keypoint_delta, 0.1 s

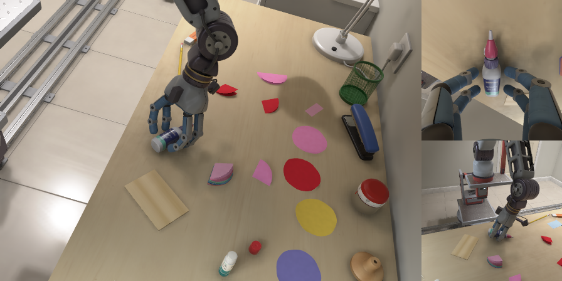R 24 654 551, -25 94 -24, 69 0 -72, 43, tips 18 -29 147, 18 29 147, -18 29 147, -18 -29 147. Camera 678, 14 76 64, 98 -18 0

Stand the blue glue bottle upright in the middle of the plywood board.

R500500500506500494494500506t500505500i500495500m500495500r500505500
